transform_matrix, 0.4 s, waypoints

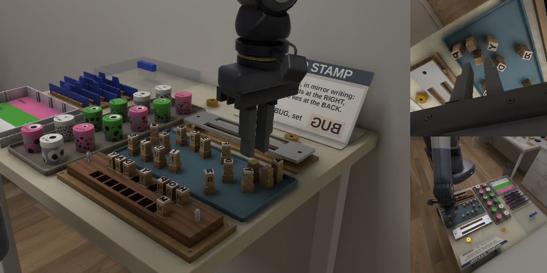R 392 -337 62, 0 1 -100, -84 55 1, 18. Base. Camera -165 -457 333, 86 30 -41, 34 -94 1
matrix: -0.550 -0.835 -0.004 0.392 -0.835 0.550 0.009 -0.337 -0.005 0.008 -1.000 0.062; gripper: 0.018
base: 0.000 0.000 0.000

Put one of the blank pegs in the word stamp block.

matrix: -0.549 -0.836 -0.002 0.391 -0.836 0.549 0.008 -0.337 -0.005 0.006 -1.000 0.035
